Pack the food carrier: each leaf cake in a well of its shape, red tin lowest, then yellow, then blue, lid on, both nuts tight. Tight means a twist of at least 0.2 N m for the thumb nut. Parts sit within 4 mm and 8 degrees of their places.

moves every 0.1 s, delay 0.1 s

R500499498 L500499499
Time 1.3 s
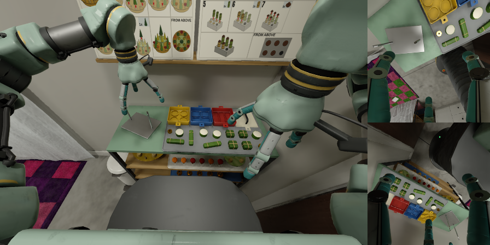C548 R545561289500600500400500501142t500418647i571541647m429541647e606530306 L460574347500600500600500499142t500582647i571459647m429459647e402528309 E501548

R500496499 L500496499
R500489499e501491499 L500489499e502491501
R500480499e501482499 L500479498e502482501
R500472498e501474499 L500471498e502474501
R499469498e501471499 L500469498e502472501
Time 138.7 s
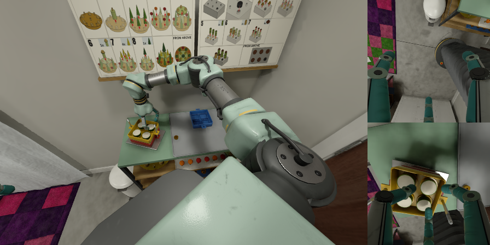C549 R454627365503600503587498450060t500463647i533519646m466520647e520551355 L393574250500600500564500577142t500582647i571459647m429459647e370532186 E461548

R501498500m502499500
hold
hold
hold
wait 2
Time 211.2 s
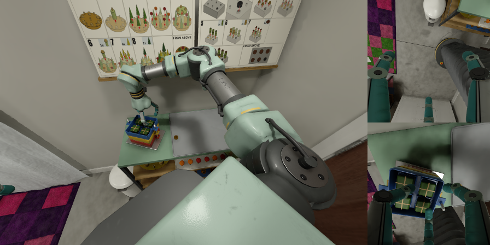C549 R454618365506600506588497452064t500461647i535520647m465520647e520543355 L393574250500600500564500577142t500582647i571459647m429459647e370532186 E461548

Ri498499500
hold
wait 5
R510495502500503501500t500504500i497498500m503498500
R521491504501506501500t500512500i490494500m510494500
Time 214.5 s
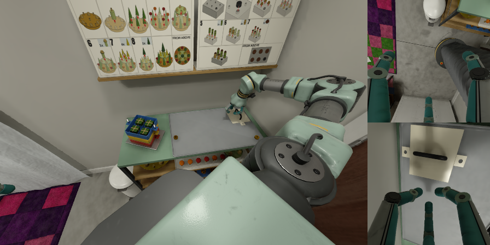C549 R583634397497597523476521405029t500477646i520511646m481511647e614554323 L392573250500600500564500577142t500582647i571459647m429459647e369532186 E461548

R549510510502514504500
R537511507502510503500
R522511504501506502500
R510510502
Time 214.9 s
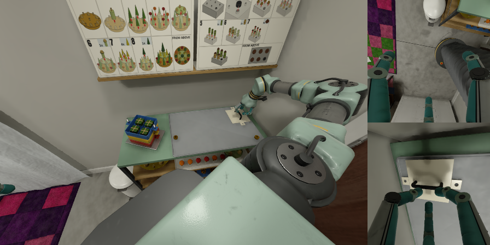C549 R599638401495597525460521411029t500477646i520511646m481511647e615555321 L392573250500600500564500577142t500582647i571459647m429459647e369532186 E461548

R503507499
hold
R500499498
hold
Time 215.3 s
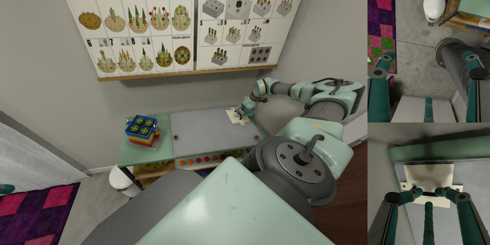C549 R601641401495597526459521411029t500477646i520511646m481511647e614555322 L392573250500600500564500577142t500582647i571459647m429459647e369532186 E461548

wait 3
R498498499
R497498499
hold
hold
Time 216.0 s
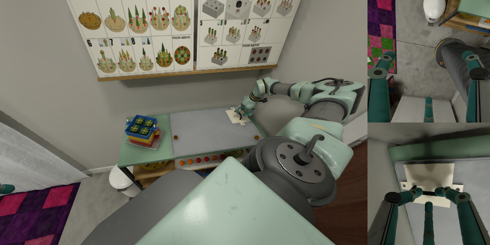C549 R600641401495597526459522411029t500477646i520511646m481511647e614555322 L392573250500600500564500577142t500582647i571459647m429459647e369532186 E461548

hold
R500498498
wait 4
R500502502498500499500
R500506505495500498500
R500513509490500498500
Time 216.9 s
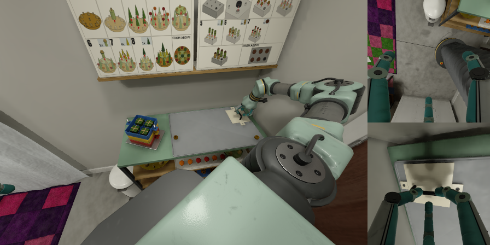C549 R600641401496597525459521411029t500477646i520511646m481511647e614555323 L392573250500600500564500577142t500582647i571459647m429459647e369532186 E461548

R499517511487500497500
R499516510487500497500
R498512507490500498500
hold
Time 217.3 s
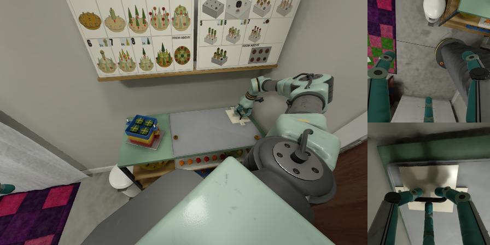C549 R600647404498599512459510409029t500477646i520511646m481511647e603556334 L392573250500600500564500577142t500582647i571459647m429459647e369532186 E461548

R499501500
hold
Rt500504500i497498500m503498500
Rt500511500i491495500m509495500
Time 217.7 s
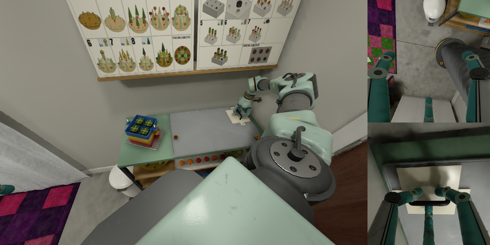C549 R600649405499600507459506409029t500477646i520511646m481511647e599558338 L392573250500600500564500577142t500582647i571459647m429459647e369532186 E461548

Rt500503499i496498498m504497498
Rt500502500i498499500m502499500
Rt500504500i496498500m503498500
Rt500504499i496498499m504498499
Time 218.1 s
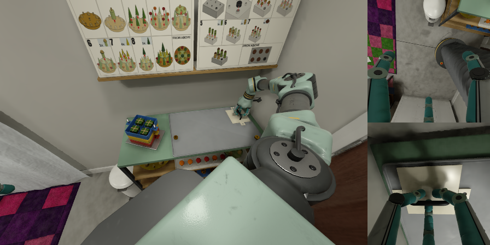C549 R600649405499600507459506409017t500483646i515508645m486508646e598558338 L392573250500600500564500577142t500582647i571459647m429459647e369532186 E461548

Rt500502500i499499500m502499500
Rt500501499i499499499m502499499
Rt500504499i496497498m505497498
Rt500499500i501500500m500500501
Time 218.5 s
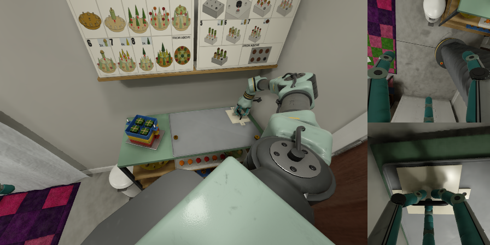C549 R600649405499600507459506409011t500487646i512507646m489506646e598558338 L392573250500600500564500577142t500582647i571459647m429459647e369532186 E461548

Rt500502500i497498499m503498499
Rt500499502i501501502m499501502
Rt500501500i499500500m501499499
Rt500504498i495498498m505497497
Rt500501500i500500501m499501501
Rt500499501
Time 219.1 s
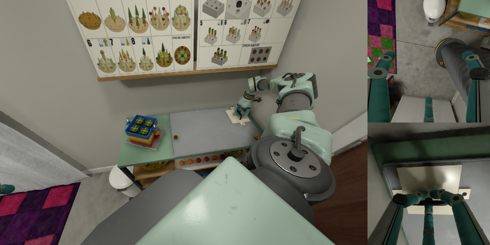C549 R600649405499600507459506409005t500489646i510506645m492505645e598558338 L392573250500600500564500577142t500582647i571459647m429459647e369532186 E461548

Rm498501501
Rm499501501
hold
hold
R501492496503500500500
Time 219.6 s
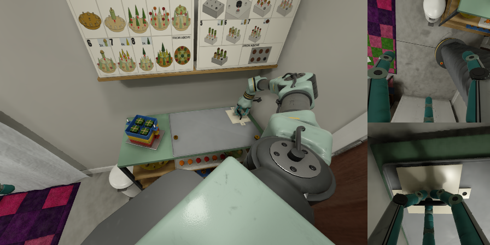C549 R600649405499600507459506409008t500488647i510506647m490506647e598558338 L392573250500600500564500577142t500582647i571459647m429459647e369532186 E461548

R501485493507500501500
R500472483510499502500
R495463475511498502500m500499499
R477464473508494501500m501499499
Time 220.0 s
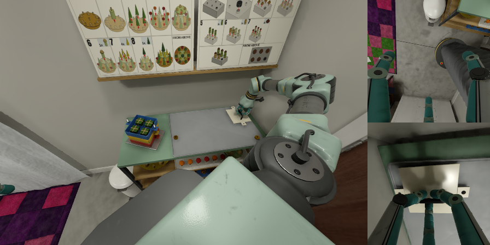C549 R600644402498599515460513409009t500488647i511506647m489507648e606555332 L392573250500600500564500577142t500582647i571459647m429459647e370532185 E461548

R456471477504491499500
R439479482500488498500
R434482484498487498500m502498499
R434483484498486498500m502498498
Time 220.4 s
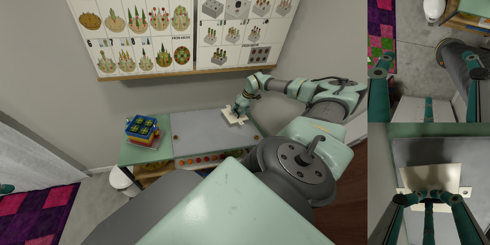C549 R585634396497598520470518406009t500488647i511506647m489507647e614554323 L392573251500600500564500577142t500582647i571459647m429459647e369532186 E461548

R435483483498486498500t500501500
R435483482498486499500i499500500m502498498
R435483482498486499500
R435483482498486499500
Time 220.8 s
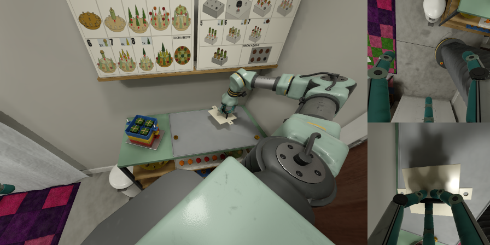C549 R562629390496599517486516402009t500488647i511506647m489507647e610553327 L392573250500600500564500577142t500582647i571459647m429459647e369532186 E461548

R434482483498486498500e471494529
R434483483498486498500t500501499i499501499m503497498e466492530 Le500499501
R434482483498486499500m503497499e462490531
R435483483498486499500
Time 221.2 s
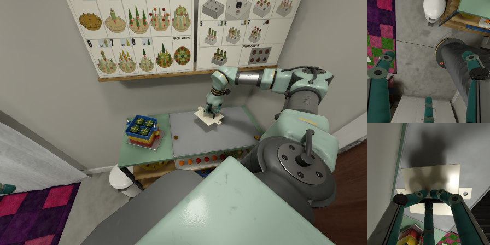C549 R539624384496599514503514401008t500488647i510506647m489506646e601552336 L392574250500600500564500577142t500582647i571459647m429459647e369532186 E461548

R435482482498486499500
R435483482498486499500
R435483482498486499500m503497498
R435483483499486499500
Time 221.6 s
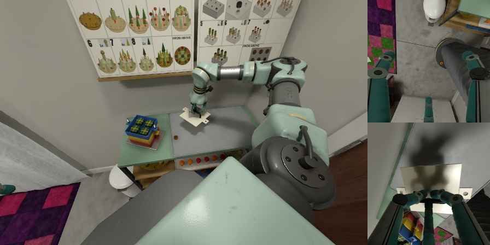C549 R517619378495599511520512403008t500488646i510506646m489506647e587549346 L393574250500600500564500577142t500582647i571459647m429459647e370532186 E461548

R435482484499486500500i499500500m504497498e443488522
R435482483499486500500e442486519 Le499504503
R435483483498486500500i499500501
R435485483498486500500
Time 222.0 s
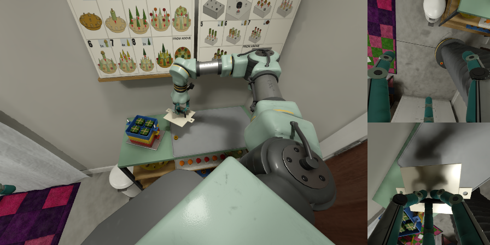C549 R494613373495599509537510407008t500488646i510506646m489506647e569545354 L393574250500600500564500577142t500582647i571459647m429459647e370532186 E461548

R435486483498486500500
R435490483499486500500
R435495482499486500500
R437498483499487500500i499500499
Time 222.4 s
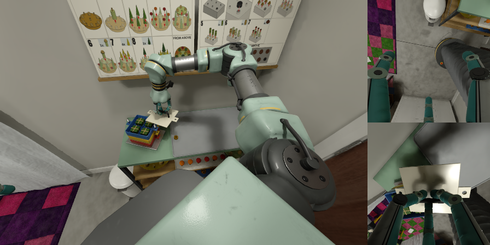C549 R471609367494600505552507415008t500488646i510506647m489506647e547542357 L393574250500600500564500577142t500582647i571459647m429459647e370532186 E461548

R441499484499487501500
R450499486499489501500
R459499489499491501500
R473501493500494501500m504498498
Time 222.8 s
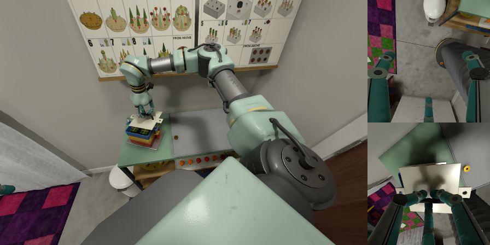C549 R451610362494600503564506423008t500488646i510506647m489506647e527542356 L393574250500600500564500577142t500582647i571459647m429459647e370532186 E461548

R485503496500496501500
R494503498t500502500i499501499
hold
hold
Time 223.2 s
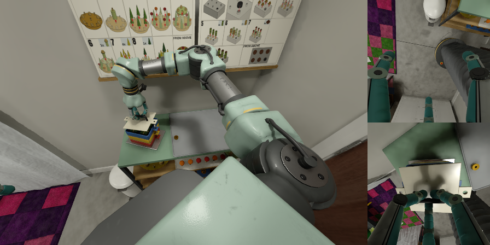C549 R445611360493600502568506427008t500488647i510506646m489506647e520543355 L393574250500600500564500577142t500582647i571459647m429459647e370532186 E461548

hold
hold
hold
R503498500t500500499m504497497
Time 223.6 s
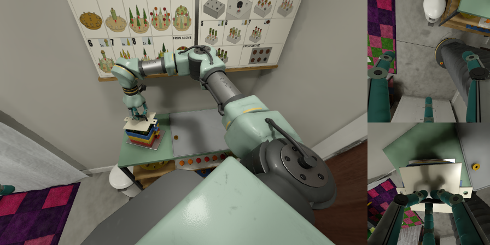C549 R445611360493600502567506426008t500489647i510506646m490506647e519543355 L393574250500600500564500577142t500582647i571459647m429459647e370532186 E461548

R504498500
hold
Rm504497498
Ri499500500
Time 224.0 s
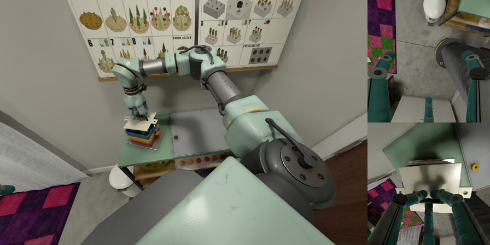C549 R446611360493600502567507426008t500488646i510506646m490506646e520543355 L393574250500600500564500577142t500582647i571459647m429459647e370532186 E461548

hold
Rt500501500
Ri499500500
hold
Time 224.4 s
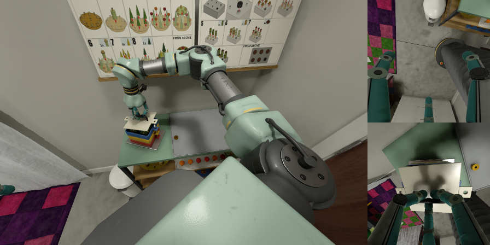C549 R446611360493600502567506426008t500488646i510506646m490506646e520543355 L393574250500600500564500577142t500582647i571459647m429459647e370532186 E461548

hold
Ri499500500
hold
Rm503497498
hold
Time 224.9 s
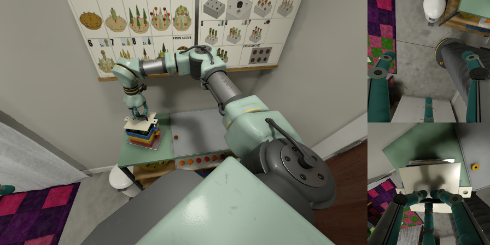C549 R446611360493600502567506426008t500488647i511506647m490506646e520543355 L393574250500600500564500577142t500582647i571459647m429459647e370532186 E461548

hold
hold
Rm504498499
R501498499500501500500
R500498498500503500500
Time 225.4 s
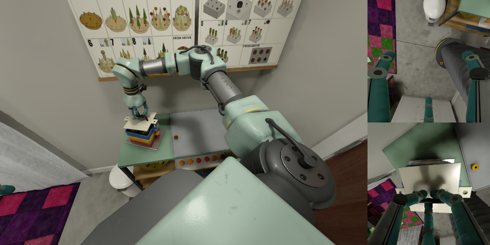C549 R446611360493600502567506426008t500488647i511506647m490506646e520543355 L393574250500600500564500577142t500582647i571459647m429459647e370532186 E461548

R499498497500505500500
R500500498m503498498
R500503498500503500500
R501505499
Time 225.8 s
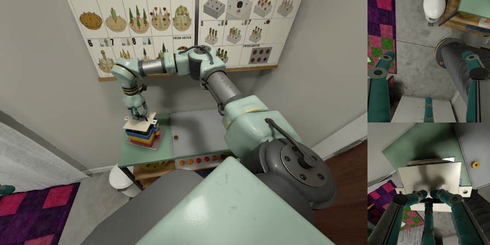C549 R445611360493600503564506424008t500488647i511506647m490506647e519543355 L393574250500600500564500577142t500582647i571459647m429459647e370532186 E461548

R501506499
R502506500m503498498
R502506499
R502506499
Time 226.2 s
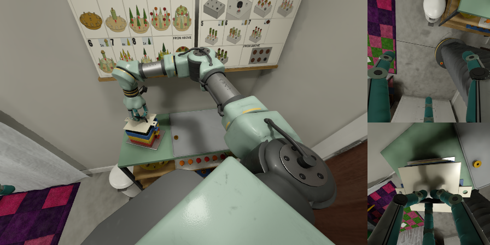C549 R445613360493600503563506423008t500488647i511506647m490506647e519545355 L393574250500600500564500577142t500582647i571459647m429459647e370532186 E461548

R501506499i498501499
R501505500
R501505500
R501505500
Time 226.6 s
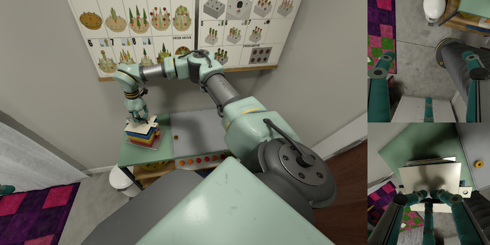C549 R445616360493600503563506423008t500488647i510506646m490506647e519546355 L393574250500600500564500577142t500582647i571459647m429459647e370532186 E461548

R501506499
R501506499i499500500
R502506499
Rm501499499
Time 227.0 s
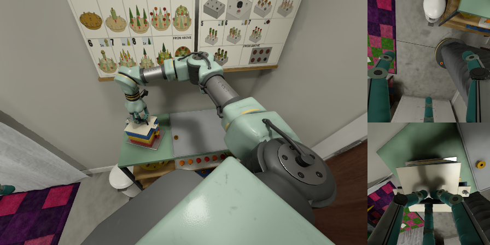C549 R445619360493600503563506423006t500488646i510506646m491505646e519548355 L393574250500600500564500577142t500582647i571459647m429459647e370532186 E461548

Rt500499500i501500500m499500500
Ri501500500m498501501
hold
Rm498501501
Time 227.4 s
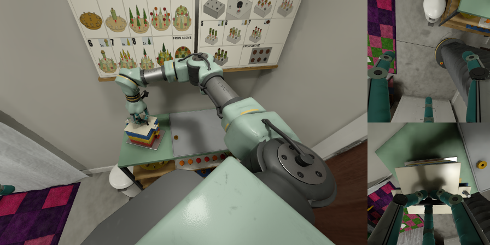C549 R445620360493600503563506423006t500488646i510506646m491505645e519548355 L393574250500600500564500577142t500582647i571459647m429459647e370532186 E461548

hold
R501497500
R501495500
R501493499
R501493499
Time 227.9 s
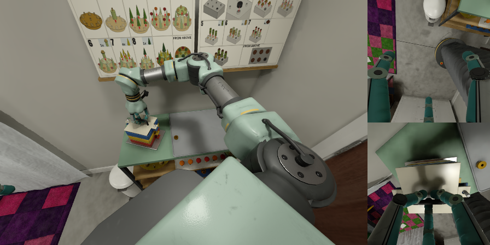C549 R445619360493600503563506423008t500488646i510506646m490506646e519548355 L393574250500600500564500577142t500582647i571459647m429459647e370532186 E461548

R501496499
R501499499
Rm501500500
R501500500
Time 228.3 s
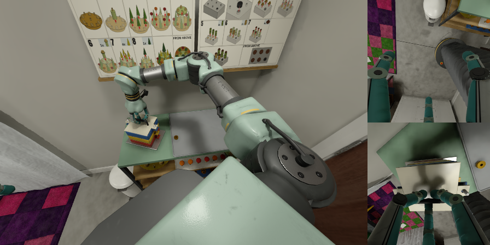C549 R445618360493600503563506423009t500488646i511506646m489506647e519547355 L393574250500600500564500577142t500582647i571459647m429459647e370532186 E461548

R502500501
R502500502
R502500501
R501500498
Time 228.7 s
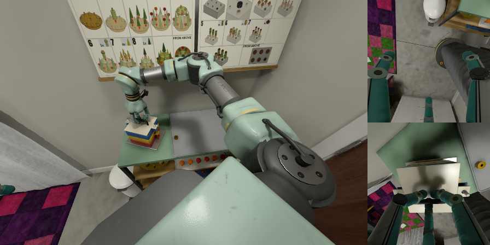C549 R445619360493600503563506423009t500488646i511506646m489506647e519548355 L393574250500600500564500577142t500582647i571459647m429459647e370532186 E461548

R500499495
R500499494
R501499497
R502499501
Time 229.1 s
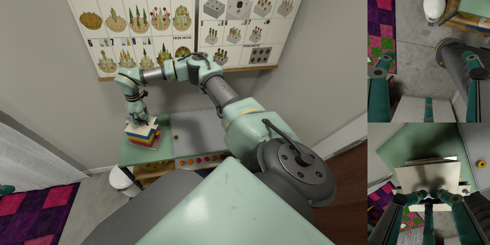C549 R445619359493600503563506423008t500488646i511506646m490506647e519548355 L393574250500600500564500577142t500582647i571459647m429459647e370532186 E461548

R503499504
R503499505
R502500502
R501500498
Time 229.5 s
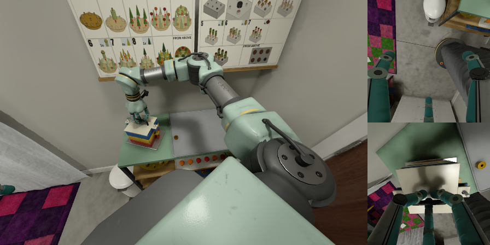C549 R445619361493600503563506423009t500488646i511506646m490506647e519548355 L393574250500600500564500577142t500582647i571459647m429459647e370532186 E461548

R500501497
hold
R501500499
hold
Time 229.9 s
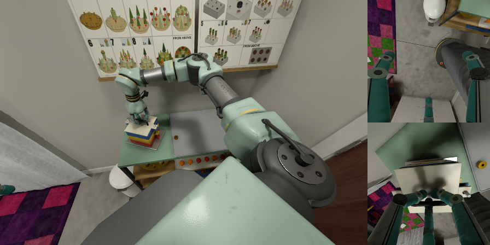C549 R445620360493600503563506423008t500488646i511506646m490506647e519548355 L393574250500600500564500577142t500582647i571459647m429459647e370532186 E461548

hold
R502492499
R502486499
R501485499
hold
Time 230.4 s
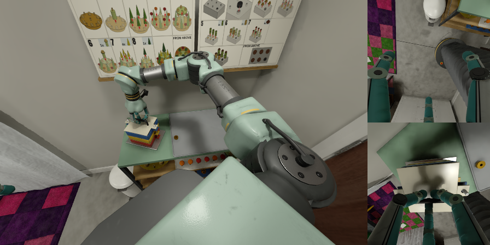C549 R445617360493600503563506423009t500488646i511506647m489507647e519547355 L393574250500600500564500577142t500582647i571459647m429459647e370532186 E461548

hold
Rm501499499
hold
Ri499500500
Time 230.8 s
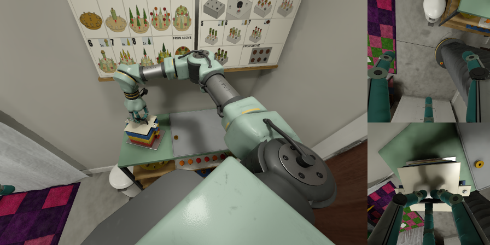C549 R445616360493600503563506423009t500488646i511506647m489507647e519546355 L393574250500600500564500577142t500582647i571459647m429459647e370532186 E461548

Rm502498499
hold
hold
hold
Rt500501500
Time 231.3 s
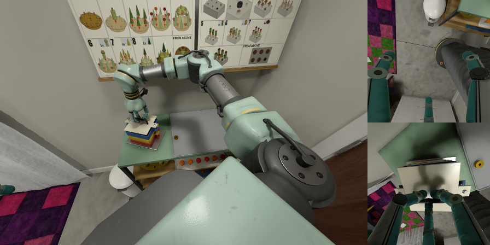C549 R445616360493600503563506423009t500487647i511506647m489506647e519546355 L393574250500600500564500577142t500582647i571459647m429459647e370532186 E461548

R502500500
R502502500m503498498
R502503500
R502503499i498500500
R502503499
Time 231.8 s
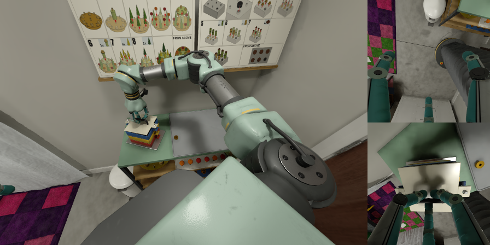C549 R445617360493600503563506423009t500488647i511506647m489506647e519547355 L393574250500600500564500577142t500582647i571459647m429459647e370532186 E461548

R502502499
R502501499
R501500499i499500499
R501500498m503498499
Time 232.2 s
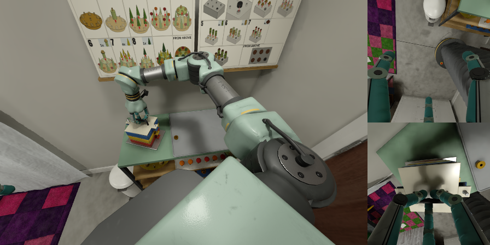C549 R445618360493600503563506423008t500488647i510506647m489506647e519548355 L393574250500600500564500577142t500582647i571459647m429459647e370532186 E461548

R500500496
R501499498
R501499500
R502499503i498501499
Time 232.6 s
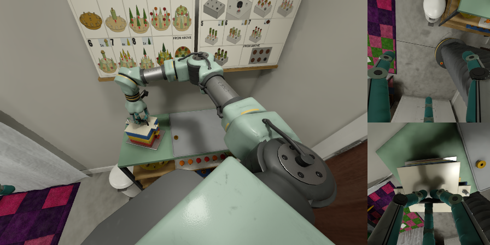C549 R445619359493600503563506423007t500488647i511505647m491505646e519548355 L393574250500600500564500577142t500582647i571459647m429459647e370532186 E461548

R502499504m501499499
R502499502
R501499498i499501500
R501499495
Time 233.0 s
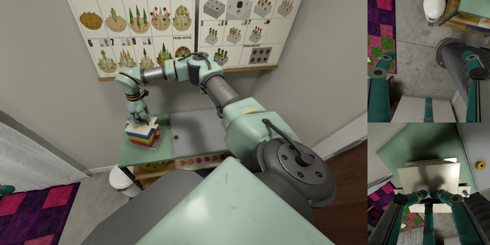C549 R445619361493600503563506423007t500488647i510506646m490506646e519548355 L393574250500600500564500577142t500582647i571459647m429459647e370532186 E461548

R500499494m501499499
R501499497
R501499500i499501500
R502500501m500499500
